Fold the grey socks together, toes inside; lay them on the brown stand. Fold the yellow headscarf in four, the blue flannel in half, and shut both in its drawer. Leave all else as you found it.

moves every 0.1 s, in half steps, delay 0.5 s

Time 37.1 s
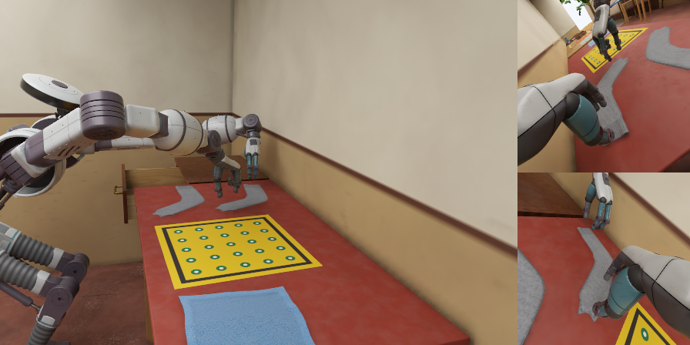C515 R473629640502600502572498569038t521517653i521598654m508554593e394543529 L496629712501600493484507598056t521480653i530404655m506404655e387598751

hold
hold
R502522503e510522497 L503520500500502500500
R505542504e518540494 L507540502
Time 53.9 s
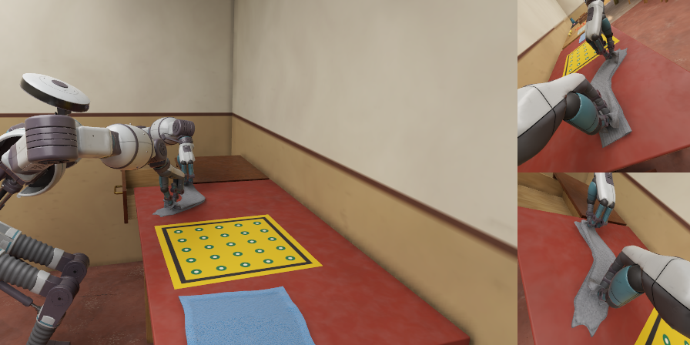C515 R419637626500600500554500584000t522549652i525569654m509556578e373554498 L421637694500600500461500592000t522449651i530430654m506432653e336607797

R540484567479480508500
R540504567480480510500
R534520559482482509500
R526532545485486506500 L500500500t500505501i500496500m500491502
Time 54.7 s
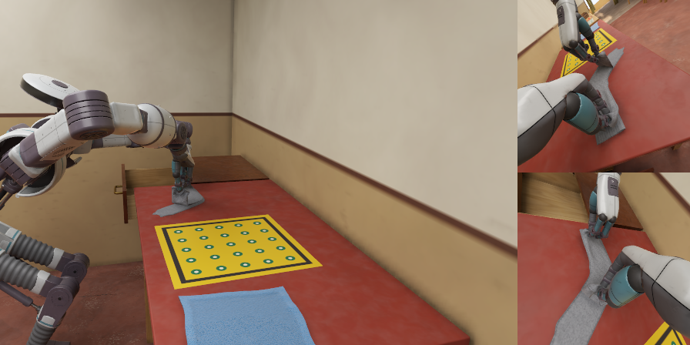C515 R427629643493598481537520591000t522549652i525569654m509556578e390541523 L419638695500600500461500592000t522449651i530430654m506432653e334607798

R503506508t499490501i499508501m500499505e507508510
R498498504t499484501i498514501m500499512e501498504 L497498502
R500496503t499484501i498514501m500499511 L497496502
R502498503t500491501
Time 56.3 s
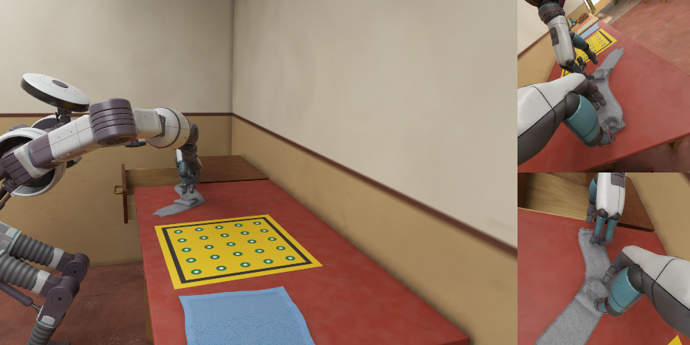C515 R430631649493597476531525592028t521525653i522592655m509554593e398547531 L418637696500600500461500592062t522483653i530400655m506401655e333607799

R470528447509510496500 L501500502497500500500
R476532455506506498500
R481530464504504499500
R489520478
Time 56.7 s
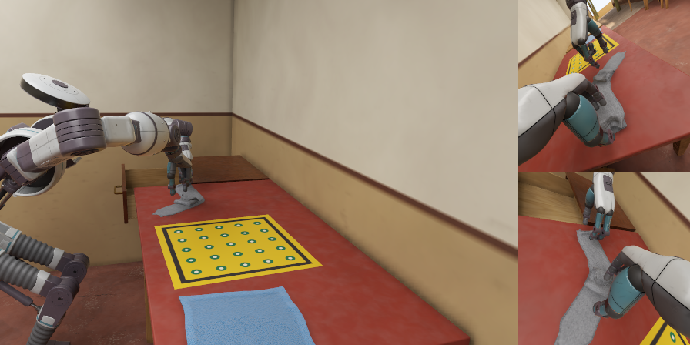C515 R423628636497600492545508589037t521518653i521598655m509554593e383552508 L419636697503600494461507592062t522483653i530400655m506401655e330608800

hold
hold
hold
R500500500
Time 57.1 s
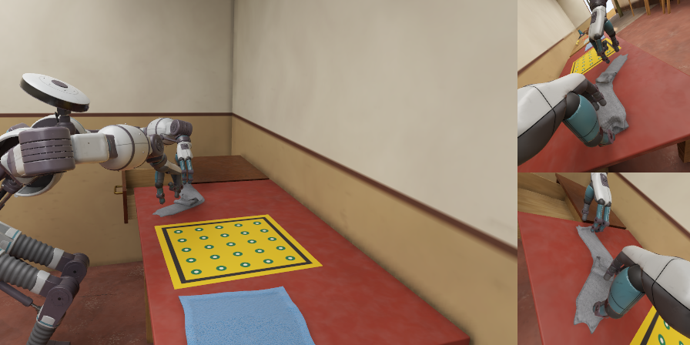C515 R417633624501600501552498585038t521518653i521598655m509554593e371562492 L420635697504599490461511591062t522483653i530400655m506401655e328609801

hold
R497498500 L499500498
L499500498
hold
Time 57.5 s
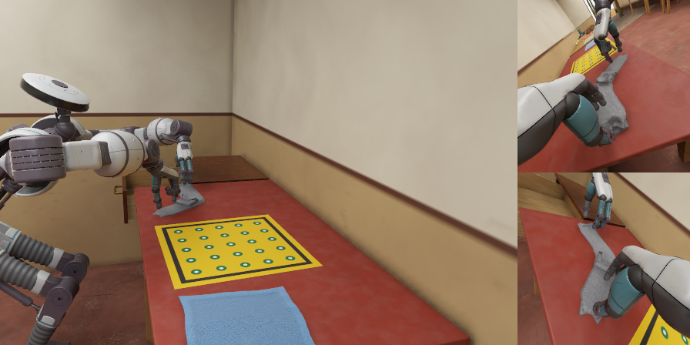C515 R415636622501600502553498585038t521518653i521598655m509554593e368565490 L420635698504599490461511591062t522483653i530400655m506401655e328608801

hold
R499512496500498500500 L495512496500498500500e494498502
R500524493e500520493 L491524494e491500504
R498528494e501522494 L491528494500498500500
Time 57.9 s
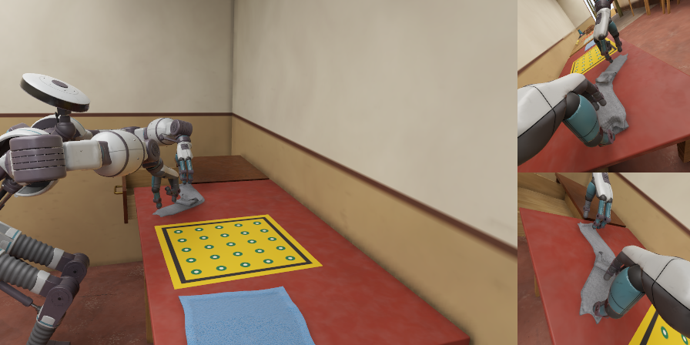C515 R415635622501600502553498585038t521518653i521598655m509554593e368565490 L420635697504599490461510591062t522483653i530400655m506401655e328609801

R500524497e501514494 L496524498
R500520500e503504500 L500520500
R498518501500498500500 L500518500
R498512501 L500512500
hold
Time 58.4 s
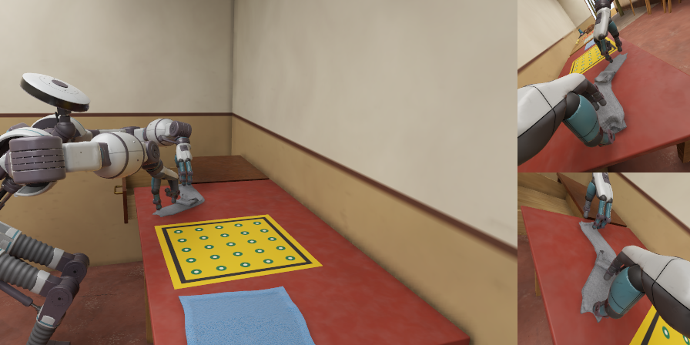C515 R415638621501600502552498585038t521518653i521598655m509554593e368566489 L419638697504599490460510591062t522483653i530400655m506401655e327608801

hold
R502506499
Rt501502500i500498500 Lt500498500i500502500m500502500
Rt501504500i500497500 L502504499t500496500m500501500
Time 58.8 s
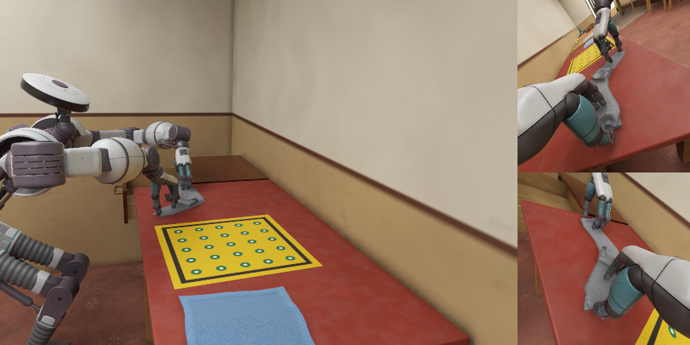C515 R415642621501600502552498585038t521518653i521598655m509554593e368568489 L418642696504599491460510591062t522483653i530400655m506401655e326610801

R502504499t501509499i501492499m500500497 L503506498t500492500i500504500m500502500
Rt501514499i501488499m500499496 Lt501488499i500506499m500503499
Rt501515498i501488498m500499496 L502506496
Rt501512499i501490499m500500496 L504504495t501488499i500506499m500504499
Rt500510499i501492499m500500496 Lt500494500m500503500
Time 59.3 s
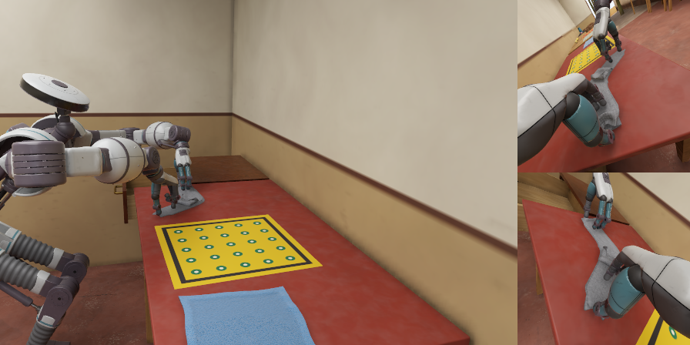C515 R415642621501600501552498586037t521518653i521598655m509554593e369568489 L418642696504600491460510591061t521483653i530401655m506402655e326610801

Rt500507499i501494499m500500496 L502502496t500493499i500505500m500504500
R500502500t500507499i501494499m500500496 L501502494m500504500
Rt500503500i500497500m500500496 Lt500494499i500505500m500505500
Rt500503500i500497500m500500496 L502500496t500494499i500505499m500505499
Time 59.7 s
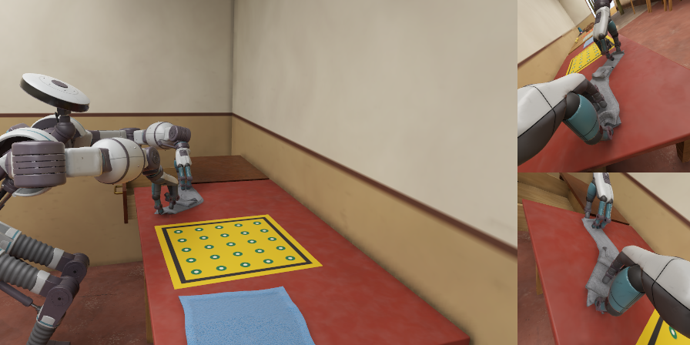C515 R415642621501600502552498586017t522532652i523585653m509553589e368568489 L418642696504600491460510591046t522473652i530407654m506405654e327610801

Rt500503500i500497500m500501497 Lt500494499i500505499
Rt500504500i500496500 L502500496t500495500i500504500m500504500
Rt500504499i500496499m500502498 Li500503500
Rt500505499i501495499 L502500496t500497500i500503500m500504501
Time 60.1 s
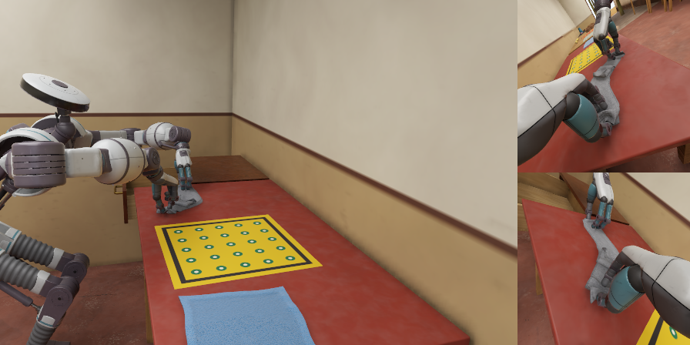C515 R415643621501600502552498586005t522540651i524577652m509554583e368568489 L419643695504599491460510591033t522465651i530413654m506410654e327610801

Rt500505499i501495499 Lt500496499i500504499m500504500
L502502496t500496499i500504499m500504499
Rt500503500i500496500 Lt500496499i500504499m500503499
Rt500503499 L502500496m500502500
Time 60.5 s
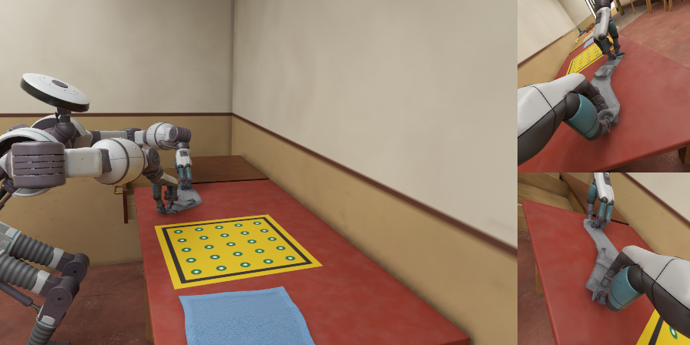C515 R415643621501600502552498586000t522544651i524574653m509555580e368568489 L419643694504599491460510591022t522459651i530418653m506415653e328610800

Rt500504499i500496499 Lt500497500i500502500m500502500
R500498500t500505499i501495499 L502500496
Lt500498500i500502500m500502500
R500498500 L502502496t500498500i500503500m500502500
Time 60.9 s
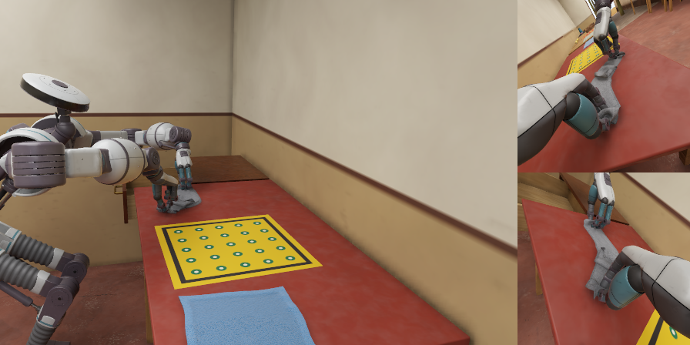C515 R415643621501600502552498586000t522548650i525570652m509556578e368568489 L419643693504599491460510591013t522455650i530423652m506420653e329611800

R500498500t500506499i501494498 Lt500497500m500502500
R500496500 L500500497m500502500
Ri501493498 L500500497t500497499i500503500m500503500
R501494502t500506498 Lt500497499
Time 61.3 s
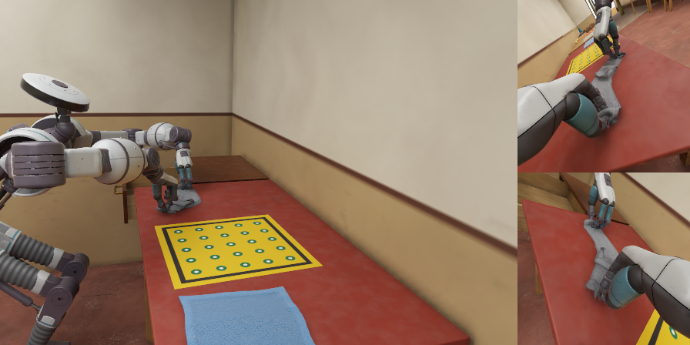C515 R415642621501600502552498586000t522549651i525570653m509556578e368568489 L420643693504599491460510591009t522452650i530425652m506422653e329611800

R503478508498498501500i501492498 Lt500496499i500504499m500503500
R509460516497496502500t500507498
R516450528494494502500
R520452540491492504500i501492497 Lt500495499i500504499m500502499
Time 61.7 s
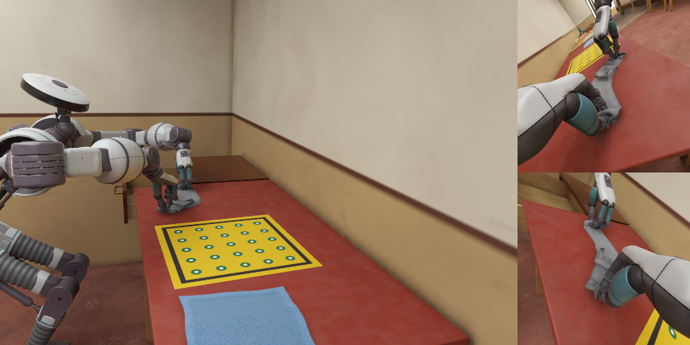C515 R415642621501600502552498586000t522550651i525570653m509556578e368568489 L420643692504599491460510591005t522451651i530427653m506424653e330611800

R527458552486490505500t500508497i501491497e557444570
R534468565483486508500
R538480574480484507500 Lm500502500
R539492578480484507500 Li499505499
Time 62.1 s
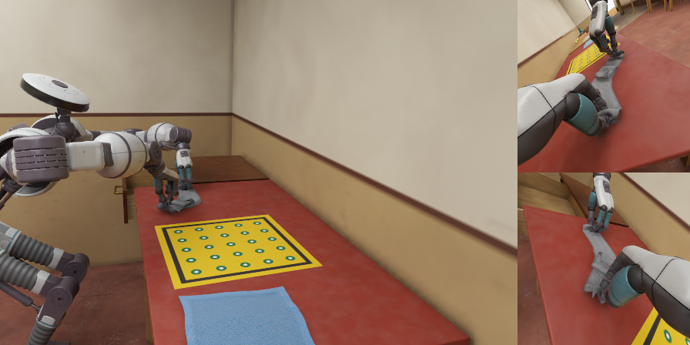C515 R416636623500600501550499587000t522549652i525569654m509556578e369565490 L420643692504599491460510591003t522450651i530428653m506426653e330611799

R536506578482484506500
R534518572485484506500 Lt500494498m500502499
R529524558486486505500 Li500505498
R524528545491490504500e543508568
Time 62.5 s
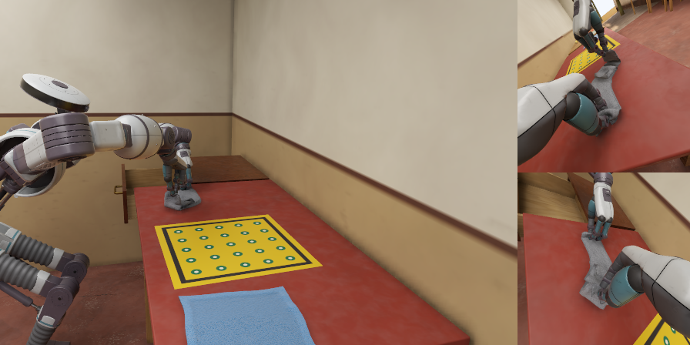C515 R421628633496599490542511590000t522549652i525569654m509556578e380554504 L420643692504599491460510591002t522450651i530428653m506427653e330611799

R518530537492492503500e536516555
R516530531492494503500e535526546 Lm500502500
R511520522496496501500t500502499i501497499m500500502e523524528
R507504510t499491501i499507501m500499505
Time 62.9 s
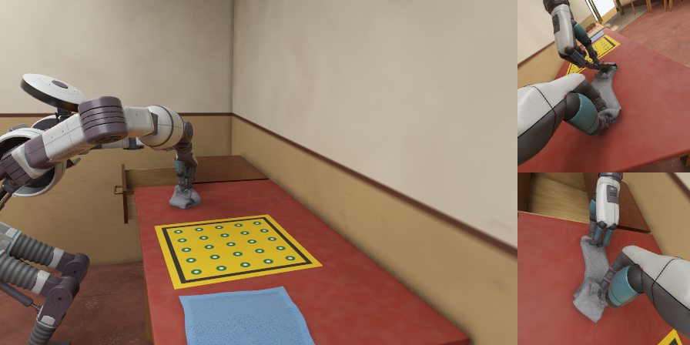C515 R429630648493597477531524592000t522549652i525569654m509556578e395546527 L420643692504599491460510591002t522450651i529428654m506428653e330611799

R501498504t499484501i498514501m500498511
R500494503t499484501i498515501m500499507
R501498504t500490501
R502498503m500500503
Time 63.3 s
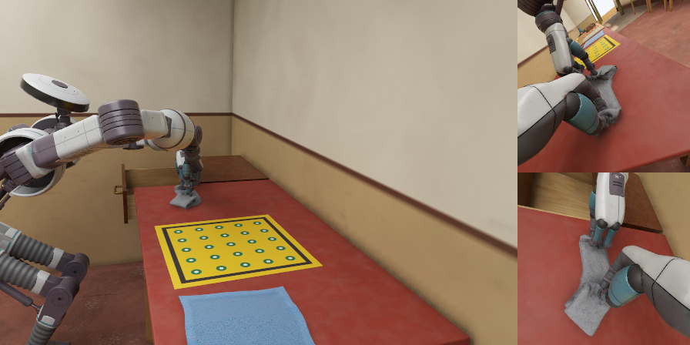C515 R432635656491595470525531592000t522549652i525569654m509556578e403548540 L420643692504599491460510591002t522450651i530428653m506428653e330611799

R501498504
hold
Rm499500503
Ri500499500
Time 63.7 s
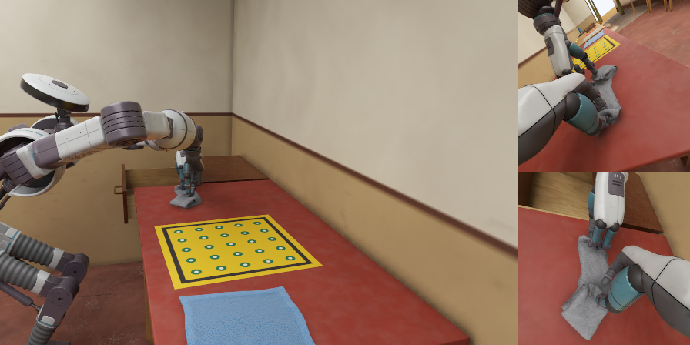C515 R433635656492595470525531592014t521534653i523583655m509554588e405550541 L420643692505599491460510591001t522450651i530428653m506429654e330611799

hold
hold
hold
hold
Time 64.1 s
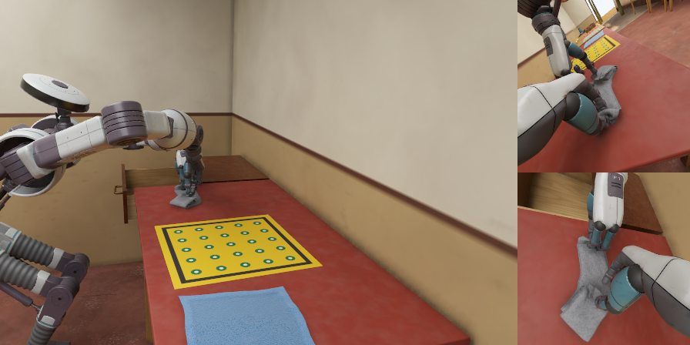C515 R433635657492595470525531592018t521531653i523585655m509554591e405549542 L420643692504599491460510591001t522450651i530428653m506429654e330611799

hold
R502472493500504500500 L502492499
R508444481502508499500 L501480494
R516434458504518495500 L501460484503504500500
R519446436505526494500 L501444472506510501500e542474483
R524458422508532494500 L507440460508514501500
R527468420510532493500e450500420 L510444453510516500500
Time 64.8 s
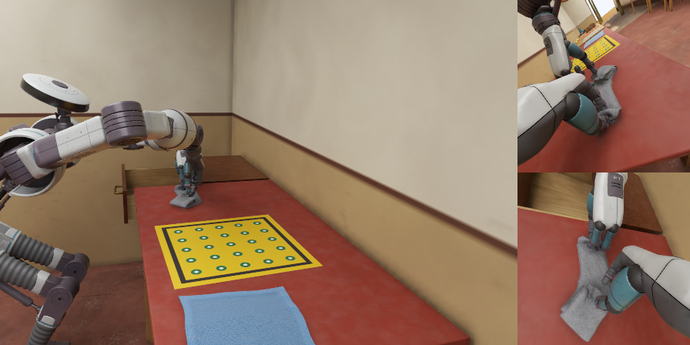C515 R433635657492595470525531592017t521531653i523584655m508554593e405549542 L420643692504599491460510591001t522450651i530428653m506429654e330611799

R528480417510534493500e451512422 L510454447510518500500
R528484417507536492500e448508424 L510458443511520502500
R528486414507536492500e447508430 L509464436511522502500
R528488414508536491500e447516430 L510470430514524502500
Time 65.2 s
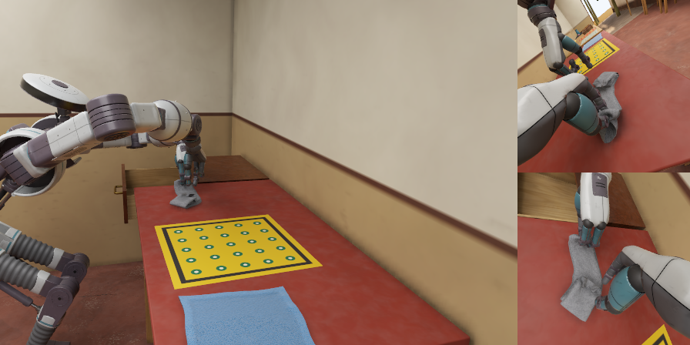C515 R436623648491596475539527588017t521531653i523584655m508554593e398544533 L420634689504600493464508593001t522450651i530428653m506429654e335608798

R526492415508536491500e448520434 L510480423516526501500
R526492415508536491500e451524442 L512490416516528501500
R524494419507534492500 L512504413516528501500
R524494425507532492500 L514514412517530502500
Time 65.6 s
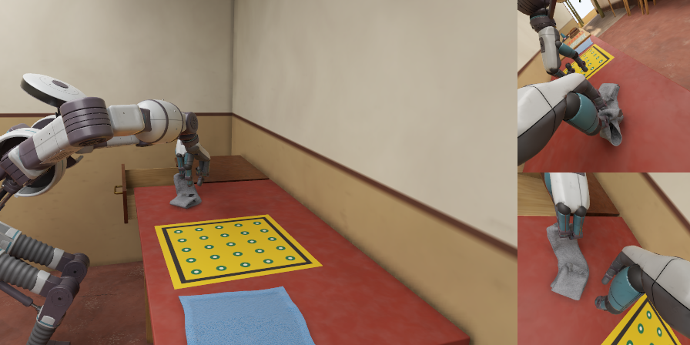C515 R442618631491598483561519577017t521531653i523584655m508554593e388545517 L422624678503600500477501597001t522450651i530428653m506429654e350603790

R522496433505528494500 L512524419516528501500e571488414
R520498443505524494500 L510528430513524500500e556490425
R514498452504520495500 L508530444510520500500e543498438
R512498459504518495500 L506534451508516501500e535504446
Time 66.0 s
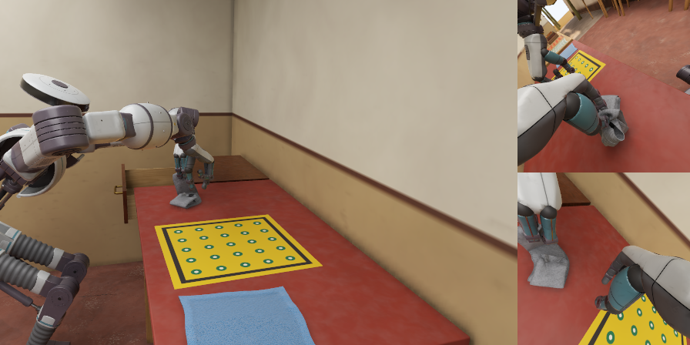C515 R447616614494599492580510559017t521531653i523584655m508554593e377549503 L424621662503599510496490599001t522450651i530428653m506429653e367598776

R511500462504518495500 L505536456507514500500i500505499
R511502464502516496500 L504532459507514500500
R508500477 L503520470t500499500i500501500m500498500
L501506484t500510501i500493500m500491500
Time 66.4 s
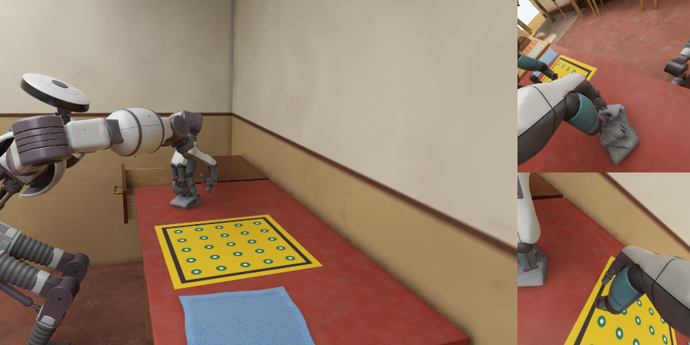C515 R452616601497600497590504543017t521531653i523584655m508554593e369554494 L427626646505598520514480597001t522450651i530428653m506429653e382596759

L498498494t499517502i500488501m500488501
L496496495t500517502i500489501m500490501
L497496492t500510501
L498498491
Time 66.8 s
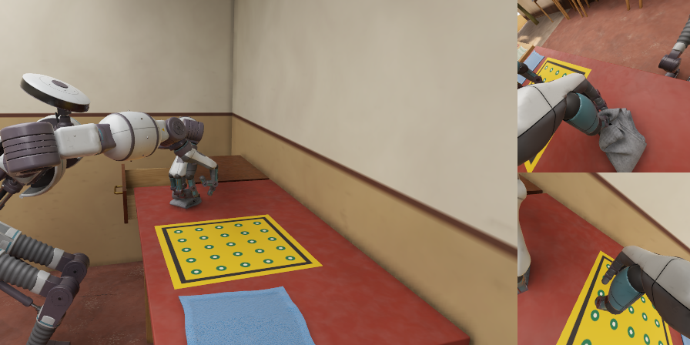C515 R454616593500600500595500532017t521531653i523584655m508554593e364558489 L428633638506597525525474593001t522450651i530428654m506429653e389597748

L500498493
L498498494
L498496494
L497496492t500501500i500499500m500499500
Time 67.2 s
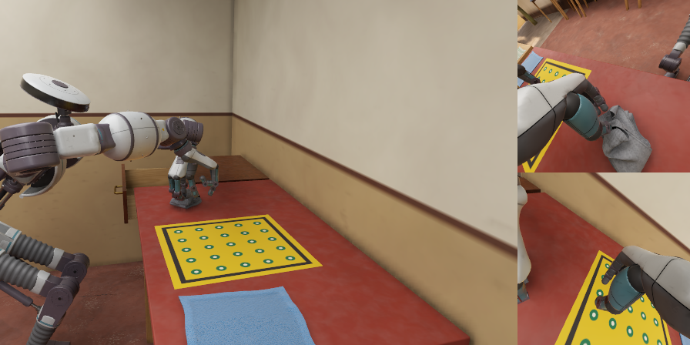C515 R454615593500600500595500532017t521531653i523584655m508554593e364558489 L428632636507597525524474593029t521467653i530417655m506417654e390597746

L498486491498500501500t500505500i500495500m500495500
L497476490t500508500i500492500m500492500
L498470491496500501500t500510500i500490500m500490500
L498470494493500500500t500511500i500490500m500489500
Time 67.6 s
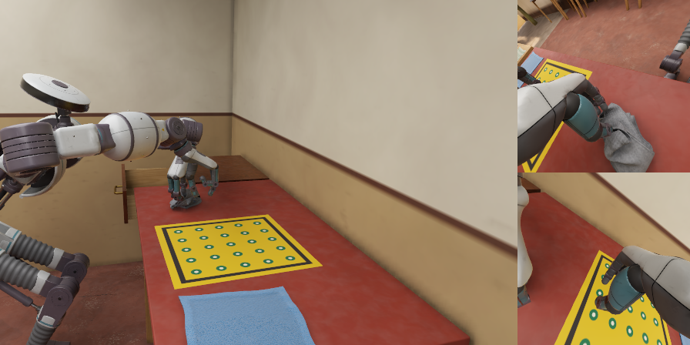C515 R454616593500600500595500532017t521531653i523584655m508554593e364558489 L427632634507597525524474593032t522468653i530416655m506416654e391597744

L501472504491500502500t500511500i500490500m500490500e496494508
L504476512492500503500m500493500e492496516
L507480520492500503500e490502520
L508484524490500503500t500501500e488508521
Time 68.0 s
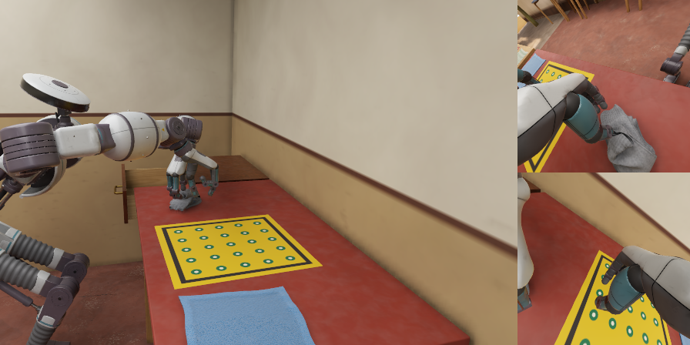C515 R454616593500600500595500532017t521531653i523584655m508554593e364558489 L427628632506597524525475594044t521474653i530409655m506410654e391596743

L509486526490500503500
L508488524491500502500
L504492515
hold
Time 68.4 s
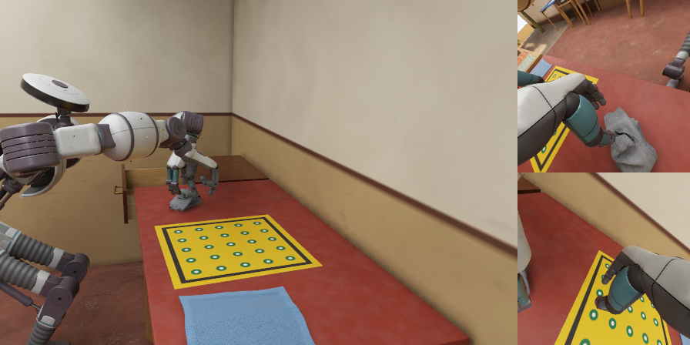C515 R454616593500600500595500532017t521531653i523584655m508554593e364558489 L427623633505598518525481595067t521486653i530398655m506398655e391595745

L500500500
hold
hold
hold
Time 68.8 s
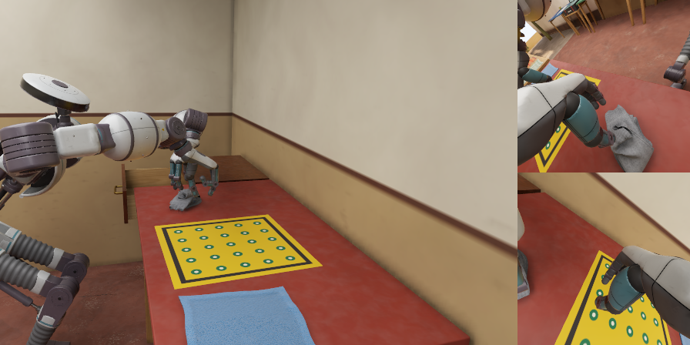C515 R454616593500600500595500532017t521531653i523584655m508554593e364558489 L429620638504599512525488596068t521486653i530398655m506398655e388597749

hold
R500500503
hold
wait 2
L498500514492500503500
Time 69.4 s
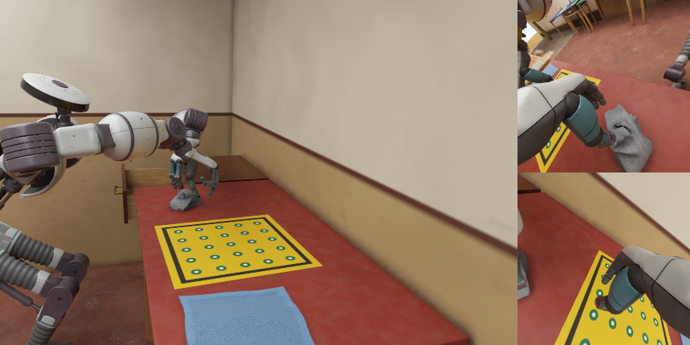C515 R454616593500600500595500532017t521531653i523584655m508554593e364558489 L429620638504599512525488596068t521486653i530398655m506398655e388597750

L495500526482500506500
L492502539475500506500
L491506542472500506500
L490512540472500509500e457554552
